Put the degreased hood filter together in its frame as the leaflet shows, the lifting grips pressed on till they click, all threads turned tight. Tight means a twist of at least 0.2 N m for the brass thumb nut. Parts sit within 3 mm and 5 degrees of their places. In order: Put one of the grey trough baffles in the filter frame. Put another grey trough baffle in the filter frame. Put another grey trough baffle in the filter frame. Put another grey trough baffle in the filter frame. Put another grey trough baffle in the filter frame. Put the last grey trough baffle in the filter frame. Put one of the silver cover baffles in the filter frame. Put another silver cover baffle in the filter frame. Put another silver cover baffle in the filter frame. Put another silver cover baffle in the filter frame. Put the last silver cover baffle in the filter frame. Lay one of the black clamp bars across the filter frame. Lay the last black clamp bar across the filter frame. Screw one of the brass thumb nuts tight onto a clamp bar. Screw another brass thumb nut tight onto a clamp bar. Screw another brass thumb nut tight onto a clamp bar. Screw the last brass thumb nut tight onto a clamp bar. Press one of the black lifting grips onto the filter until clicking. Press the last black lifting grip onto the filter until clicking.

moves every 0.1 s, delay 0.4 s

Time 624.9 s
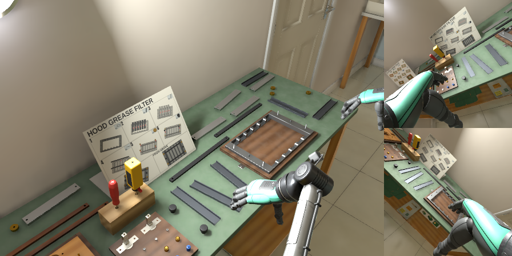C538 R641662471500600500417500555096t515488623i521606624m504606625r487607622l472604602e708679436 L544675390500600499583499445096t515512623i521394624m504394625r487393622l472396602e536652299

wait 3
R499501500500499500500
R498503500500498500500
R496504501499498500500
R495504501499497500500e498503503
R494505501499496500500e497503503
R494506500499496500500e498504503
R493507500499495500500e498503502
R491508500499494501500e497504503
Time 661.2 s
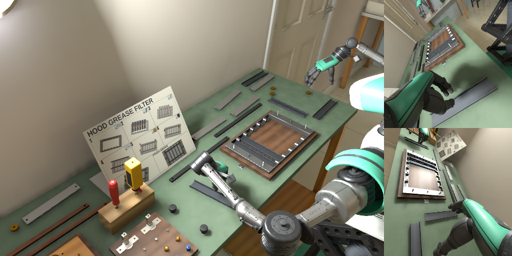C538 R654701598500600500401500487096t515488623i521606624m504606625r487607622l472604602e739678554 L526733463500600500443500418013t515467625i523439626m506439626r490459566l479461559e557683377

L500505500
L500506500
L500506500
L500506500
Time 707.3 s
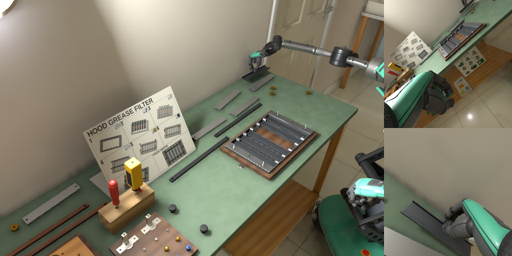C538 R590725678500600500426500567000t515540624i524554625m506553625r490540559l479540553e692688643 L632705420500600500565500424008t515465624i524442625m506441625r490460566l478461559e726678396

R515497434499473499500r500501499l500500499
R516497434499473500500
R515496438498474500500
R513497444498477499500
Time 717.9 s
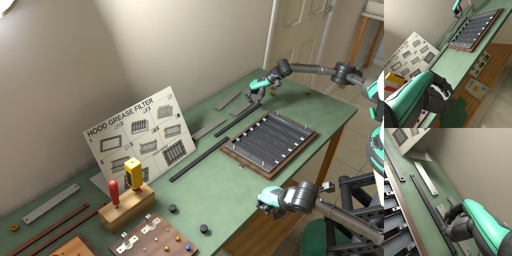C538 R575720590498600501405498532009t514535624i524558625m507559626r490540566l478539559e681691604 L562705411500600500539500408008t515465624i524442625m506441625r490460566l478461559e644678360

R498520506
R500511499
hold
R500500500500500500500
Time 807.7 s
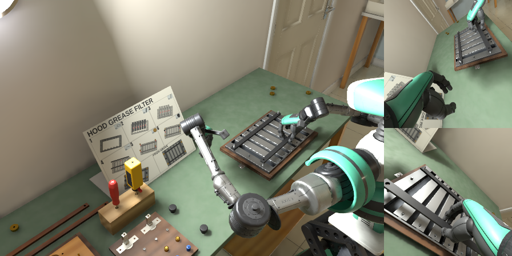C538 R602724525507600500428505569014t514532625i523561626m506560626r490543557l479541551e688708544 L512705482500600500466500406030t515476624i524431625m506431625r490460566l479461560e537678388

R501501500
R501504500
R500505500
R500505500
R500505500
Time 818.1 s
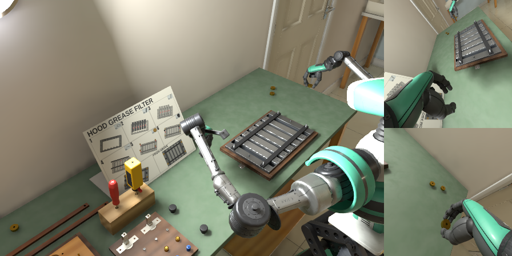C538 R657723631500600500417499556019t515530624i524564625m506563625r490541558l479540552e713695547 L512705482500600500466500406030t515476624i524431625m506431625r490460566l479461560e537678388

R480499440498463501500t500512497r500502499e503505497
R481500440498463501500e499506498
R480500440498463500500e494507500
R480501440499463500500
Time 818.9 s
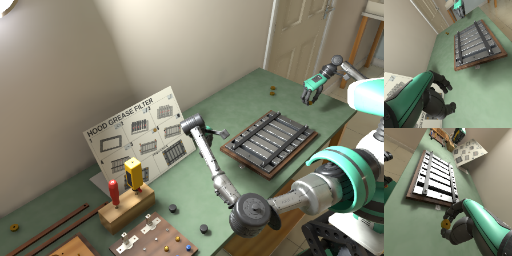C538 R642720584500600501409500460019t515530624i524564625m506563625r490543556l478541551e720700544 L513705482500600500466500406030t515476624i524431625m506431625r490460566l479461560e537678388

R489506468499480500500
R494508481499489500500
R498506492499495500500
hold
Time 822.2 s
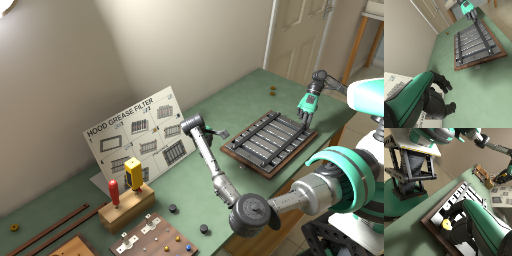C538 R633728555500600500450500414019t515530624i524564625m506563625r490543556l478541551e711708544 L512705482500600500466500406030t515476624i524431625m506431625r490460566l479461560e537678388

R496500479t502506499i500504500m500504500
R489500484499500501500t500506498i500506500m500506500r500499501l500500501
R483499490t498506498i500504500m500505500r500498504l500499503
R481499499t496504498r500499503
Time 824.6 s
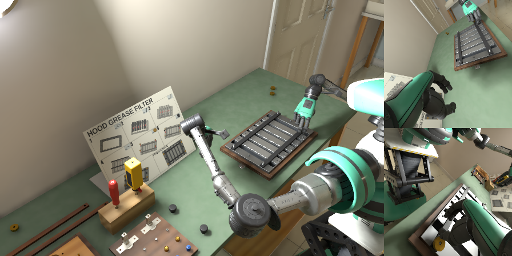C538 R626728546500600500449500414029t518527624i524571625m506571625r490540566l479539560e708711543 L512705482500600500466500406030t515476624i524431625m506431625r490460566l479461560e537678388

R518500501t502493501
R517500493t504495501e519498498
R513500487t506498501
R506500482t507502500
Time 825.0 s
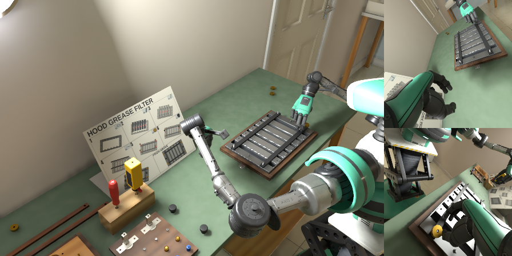C538 R626728552500600499449499414029t512527624i524571625m506571625r490540566l479539560e706710544 L512705482500600500466500406030t515476624i524431625m506431625r490460566l479461560e537678388

R498499481t505505500
R490499485t502507499
R484499491t499508499
R482500499t497507499
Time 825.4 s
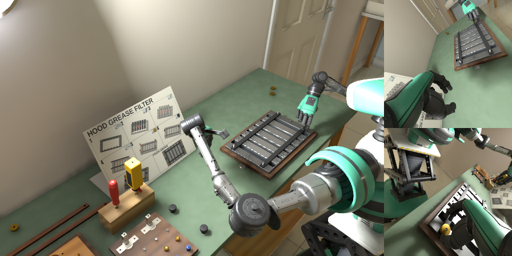C538 R632728551500600500449500414041t512516625i524571625m506571625r490540566l479539560e713709543 L512705483500600500466500406030t515476624i524431625m506431625r490460566l479461560e537678388

R483500506t494505499
R489501513t493501500
R495501518t493498500
R504501517t496497501
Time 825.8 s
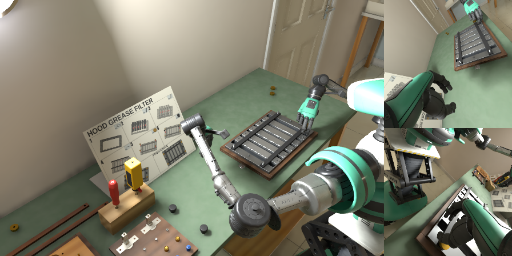C538 R630728545500600500449500414036t521520625i524571625m506571625r490540566l479539560e712710543 L513705482500600500466500406030t515476624i524431625m506431625r490460566l479461560e537678388

R510500514t498494501
R515499507t501496501
R517500502t503495501
R514500501t505497501
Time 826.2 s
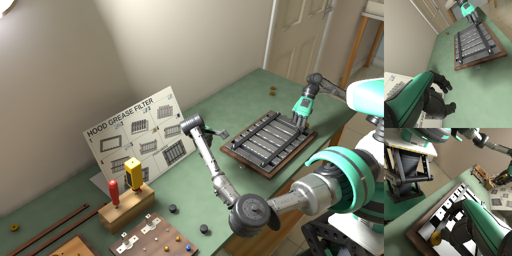C538 R625728549500600499449499414027t515529623i524571625m506571625r490540566l479539560e706710544 L512705482500600500466500406030t515476624i524431625m506431625r490460566l479461560e537678388

R508500503t507500500
R503499502
Rt501502500
hold
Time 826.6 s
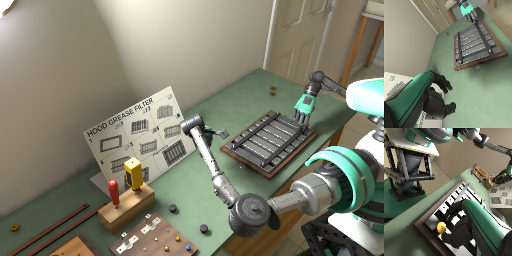C538 R629728553499600500450499414035t510521624i524571625m506571625r490540566l479539560e709709544 L512705482500600500466500406030t515476624i524431625m506431625r490460566l479461560e537678388

Rt499501500
hold
R502499496
R504499488
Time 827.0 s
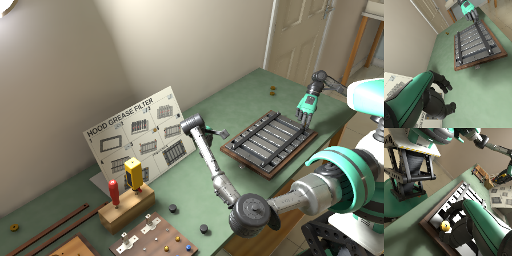C538 R632728554500600500449499414034t516522625i524571625m506571625r490540566l479539560e711709543 L512705482500600500466500406030t515476624i524431625m506431625r490460566l479461560e537678388

R503499482
R499499480500499499500
R493499482t501507499
R487499487500500500500t499509499
R482499494t497510499
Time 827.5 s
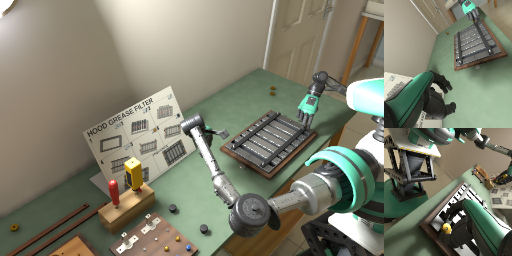C538 R633728552500600500449500414038t514519625i524571625m506571625r490540566l479539560e712709543 L512705482500600500466500406030t515476624i524431625m506431625r490460566l479461560e537678388

R481500502t495508499
R485501510t493503499
R492501515t497499500
R499499517t499496500
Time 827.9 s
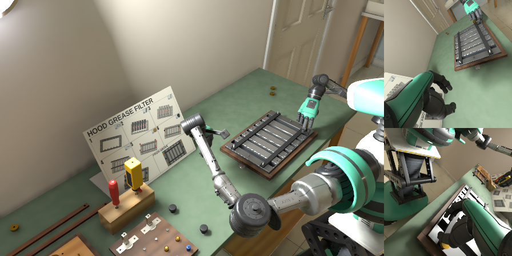C538 R630728545501600500449500414035t520521625i524571625m506571625r490540566l479539560e712710543 L513705482500600500466500406030t515476624i524431625m506431625r490460566l479461560e537678388

R507499515t501496501
R513500511t502494501
R517500505t502494501
R517500497t504495501
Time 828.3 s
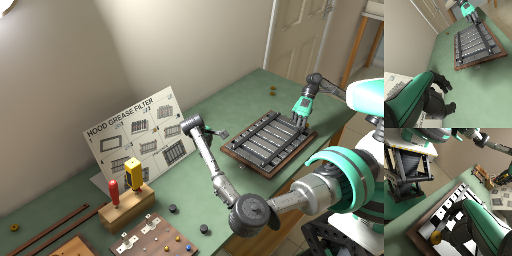C538 R625728549500600500450500414029t514528624i524571625m506571625r490540566l479539560e706710544 L512705482500600500466500406030t515476624i524431625m506431625r490460566l479461560e537678388

R515500489t506497501
R509500484t507501500e514499497
R502499482t507504500
R494499483t504507499
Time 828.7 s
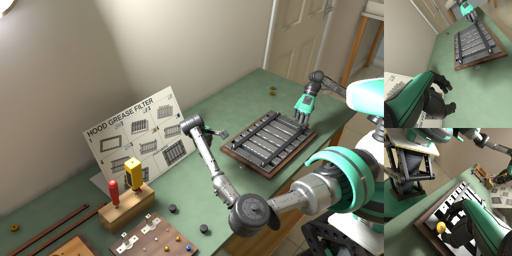C538 R629728553500600500450500414035t511521624i524571625m506571625r490540566l479539560e708709544 L512705482500600500466500406030t515476624i524431625m506431625r490460566l479461560e537678388

R487500487t500507499
R484500495t498505499
R483500503t496504500
R486500510t493502500
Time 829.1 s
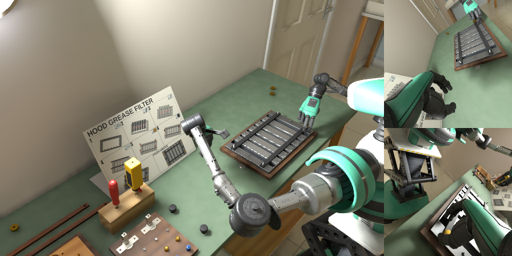C538 R633728548500600500450500414039t519517625i524571625m506571625r490540566l479539560e713709543 L513705482500600500466500406030t515476624i524431625m506431625r490460566l479461560e537678388

R491500516t492499500
R499501518t493496501
R507501516t496495501
R513500511t499495501
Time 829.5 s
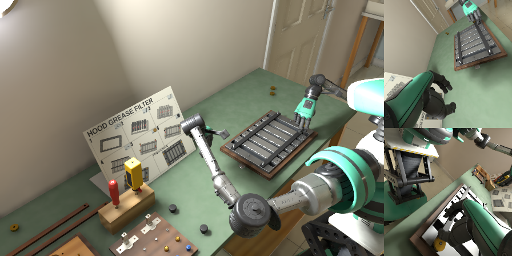C538 R626728546500600500449500414030t521527624i524571625m506571625r490540566l479539560e709710543 L513705482500600500466500406030t515476624i524431625m506431625r490460566l479461560e537678388

R517499504
R517499496t503498500
R514500490
R508500485t506502500
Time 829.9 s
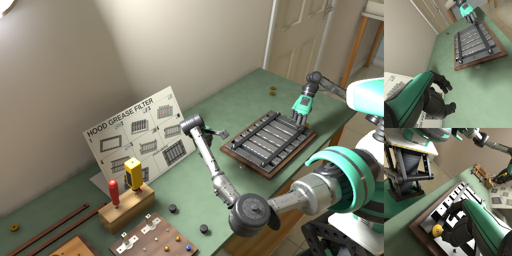C538 R626728553500600500450500414032t511524624i524571625m506571625r490540566l479539560e706709544 L512705482500600500466500406030t515476624i524431625m506431625r490460566l479461560e537678388

R501499481t507505500
R494499482t506508499
R487500486t503510499
R482500494t500511498
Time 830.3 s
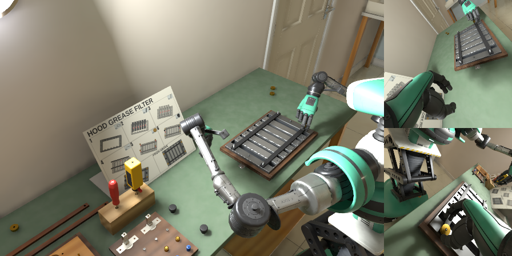C538 R632728551500600500450500414040t510517625i524571625m506571625r490540566l479539560e712709543 L512705483500600500466500406030t515476624i524431625m506431625r490460566l479461560e537678388

R481500502t497508499
R485500510t494504499
R491500515t495499500
R499500516t496496501
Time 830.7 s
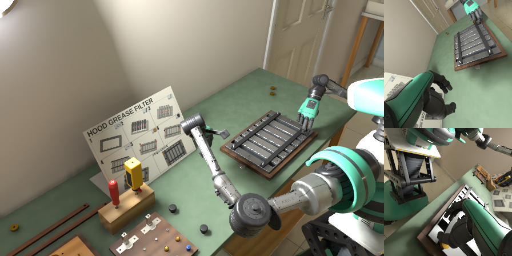C538 R631728546500600500450500414037t520519625i524571625m506571625r490540566l479539560e712710542 L513705482500600500466500406030t515476624i524431625m506431625r490460566l479461560e537678388

R507500515t498495501
R513500511t499493502
R517500506t501492502
R517500502t503492501
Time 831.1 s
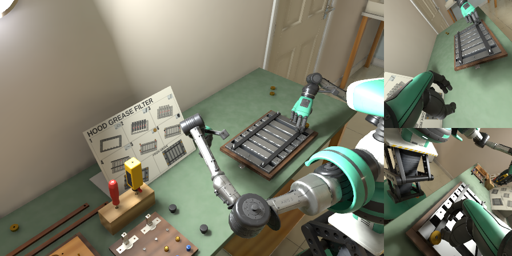C538 R625728550500600500450500414028t515528623i524571625m506571625r490540566l479539560e706710544 L512705482500600500466500406030t515476624i524431625m506431625r490460566l479461560e537678388

R512500502t506495501
R506500502t507499500
Rt502502500
Rt499503500
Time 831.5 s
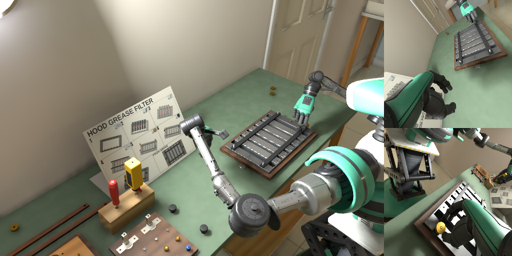C538 R629728553500600500450500414034t510522624i524571625m506571625r490540566l479539560e708709544 L512705482500600500466500406030t515476624i524431625m506431625r490460566l479461560e537678388

hold
hold
R503499492
R505499484
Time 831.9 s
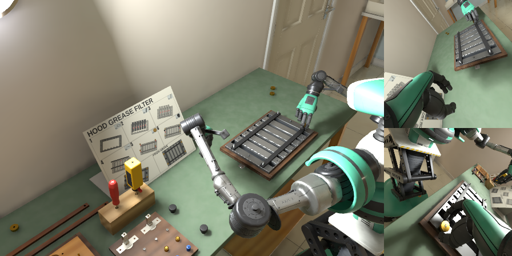C538 R632728554500600500450500414036t516520625i524571625m506571625r490540566l479539560e710709543 L512705482500600500466500406030t515476624i524431625m506431625r490460566l479461560e537678388

R502499480
R497499480t502505499
R490499484t502509499e496500501
R484499490t499511498
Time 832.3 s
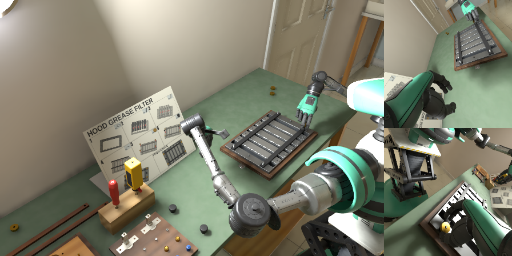C538 R632728552500600500450500414037t514519625i524571625m506571625r490540566l479539560e711709543 L512705482500600500466500406030t515476624i524431625m506431625r490460566l479461560e537678388

R481499498t497510498
R482500506t494506498
R489501513t496501500
R496500516t499497501
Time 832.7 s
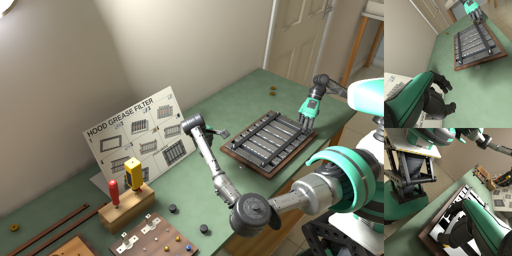C538 R631728546501600500449501414037t520519625i524571625m506571625r490540566l479539560e713710542 L513705482500600500466500406030t515476624i524431625m506431625r490460566l479461560e537678388

R504500515t500496501
R510500514t500493501
R515500508t501494501
R518500501t503493501
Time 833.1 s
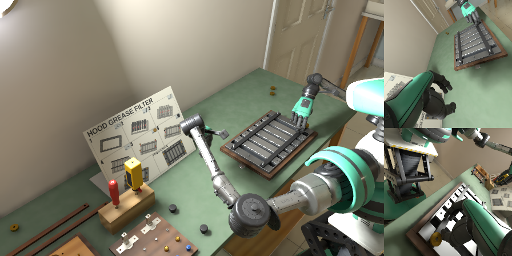C538 R625728549500600500450500414028t515528623i524571625m506571625r490540566l479539560e706710544 L512705482500600500466500406030t515476624i524431625m506431625r490460566l479461560e537678388

R517500493t505495501
R514500487t507499501
R506499482t506503500
R498499481t503504500
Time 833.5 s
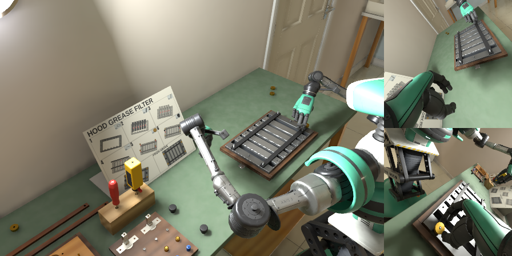C538 R628728553500600500450500414034t511523624i524571625m506571625r490540566l479539560e707709544 L512705482500600500466500406030t515476624i524431625m506431625r490460566l479461560e537678388

R489500485t501504500
R484500491t499505500
R482500500t497504500
R483500507t495503499
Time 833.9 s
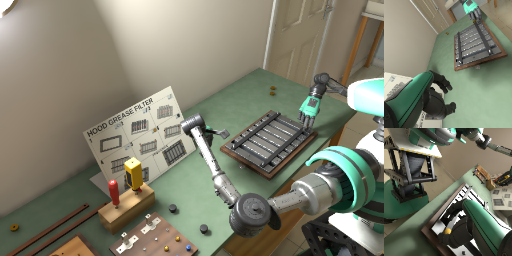C538 R633728548500600500450500414038t518518625i524571625m506571625r490540566l479539560e713709542 L513705482500600500466500406030t515476624i524431625m506431625r490460566l479461560e537678388

R488500514t493501499
R495501518t493498500
R504501518t497497500
R511500514t499496500
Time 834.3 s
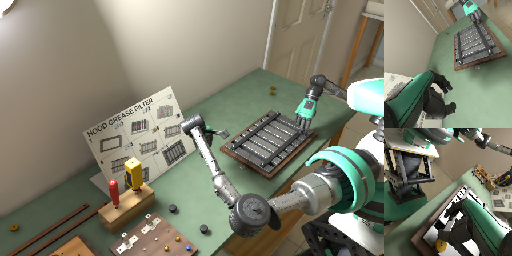C538 R627728545500600500449500414031t521525625i524571625m506571625r490540566l479539560e710710543 L513705482500600500466500406030t515476624i524431625m506431625r490460566l479461560e537678388

R516499508t501497500
R518499501
R516500492t504499501
R513500486t505501501
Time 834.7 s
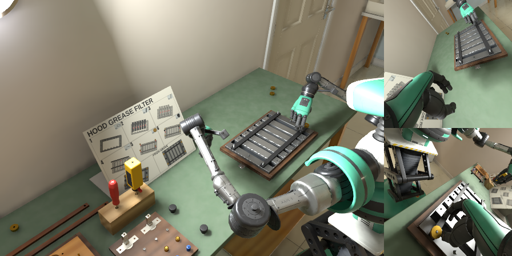C538 R626729552500600500450500414031t513525624i524571625m506571625r490540566l479539560e705710544 L512705482500600500466500406030t515476624i524431625m506431625r490460566l479461560e537678388

R505500482t506503500e512500497
R497499480t506507500
R489499484t502507499
R484500490t499508499
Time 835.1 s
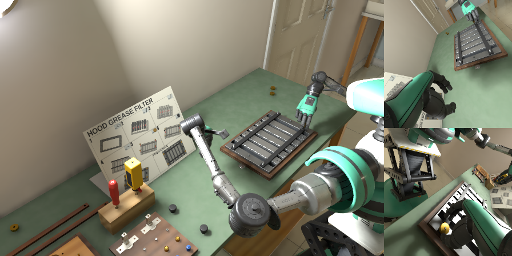C538 R632729552500600500450500414039t511518625i524571625m506571625r490540566l479539560e711709543 L512705483500600500466500406030t515476624i524431625m506431625r490460566l479461560e537678388

R482500499t498504499
R483500507t496501500
R489500513t497498500
R496500517t497497500
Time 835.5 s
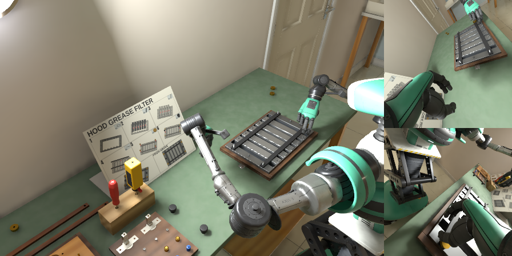C538 R631729545500600500450500414033t520523625i524571625m506571625r490540566l479539560e713710542 L513705482500600500466500406030t515476624i524431625m506431625r490460566l479461560e537678388

R504500517t498495501
R510500515t499494501
R516500509t501494501
R519500503t502494501
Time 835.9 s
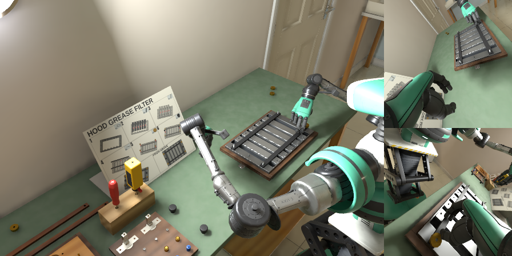C538 R625728548500600500450500414029t516528624i524571625m506571625r490540566l479539560e706710544 L512705482500600500466500406030t515476624i524431625m506431625r490460566l479461560e537678388

R514499500t503497500
R508499501
R502500502t501502500
Rt500503500
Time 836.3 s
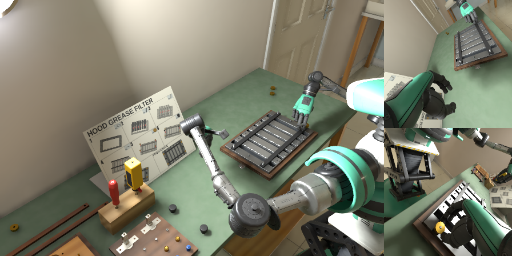C538 R629729554500600500450500414035t512521624i524571625m506571625r490540566l479539560e707709544 L512705482500600500466500406030t515476624i524431625m506431625r490460566l479461560e537678388

hold
hold
hold
R504499492
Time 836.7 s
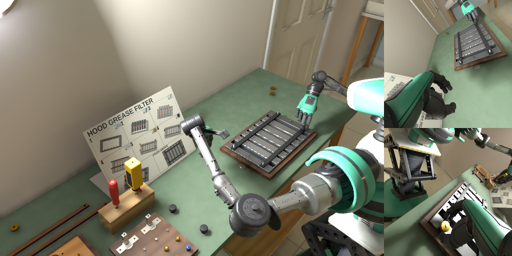C538 R632729554500600500450500414036t515520625i524571625m506571625r490540566l479539560e711709543 L512705482500600500466500406030t515476624i524431625m506431625r490460566l479461560e537678388

R506499484
R503499479
R496499480t500504499
R489499485
R483499490t499508499
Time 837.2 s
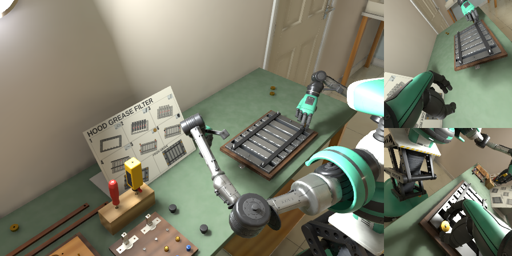C538 R632729553500600500450500414035t515521625i524571625m506571625r490540566l479539560e711709543 L512705482500600500466500406030t515476624i524431625m506431625r490460566l479461560e537678388

R481500499t497507499
R481500507t494506499
R488500514t495501500
R495500517t498498501
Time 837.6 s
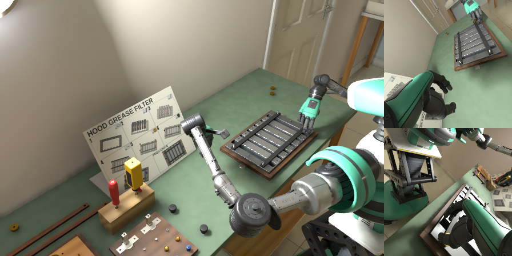C538 R632729546500600500450501414037t518519625i524571625m506571625r490540566l479539560e713710542 L513705482500600500466500406030t515476624i524431625m506431625r490460566l479461560e537678388

R504500517t500496501
R510500514
R516500508t502495500
R518500501
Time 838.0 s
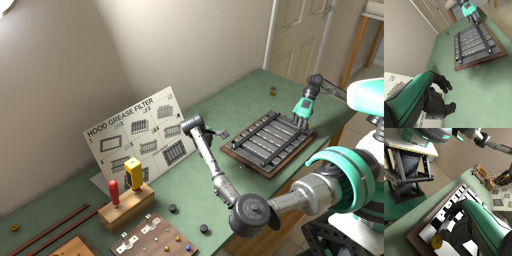C538 R625728547500600500450500414029t515527624i524571625m506571625r490540566l479539560e706710543 L512705482500600500466500406030t515476624i524431625m506431625r490460566l479461560e537678388

R517499492t505498500
R513499486t505501500e518499497
R505499482
R497500481t503505500
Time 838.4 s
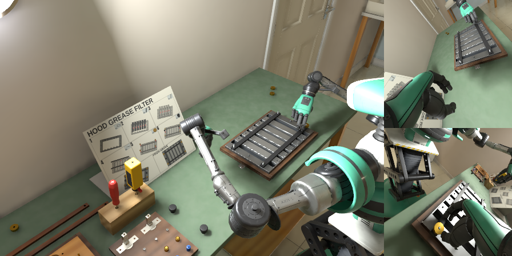C538 R628729553500600500450500414033t511523624i524571625m506571625r490540566l479539560e707709544 L512705482500600500466500406030t515476624i524431625m506431625r490460566l479461560e537678388

R489500485t501505500
R484500491t499506500
R482499500t497503500
R483500507t495501500
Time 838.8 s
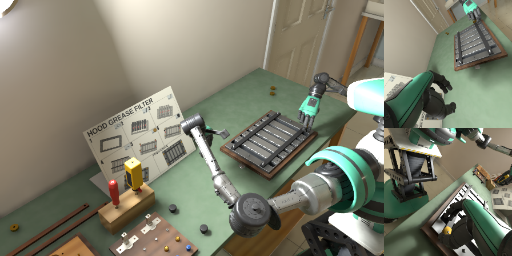C538 R633729549500600500450500414037t517519624i524571625m506571625r490540566l479539560e714709543 L513705482500600500466500406030t515476624i524431625m506431625r490460566l479461560e537678388

R489500513t496499500
R496500517t497497500
R504500518
R511500515t499495500
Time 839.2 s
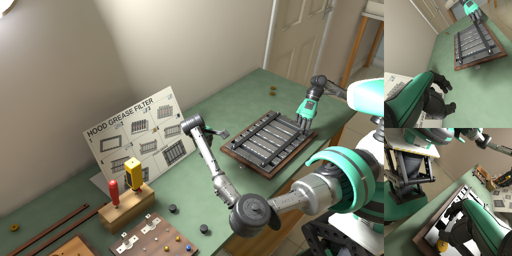C538 R628728545500600500450500414031t519525624i524571625m506571625r490540566l479539560e710710543 L512705482500600500466500406030t515476624i524431625m506431625r490460566l479461560e537678388

R516500508t500494501
R518500501t501496501
R517499492t504498501
R513499486
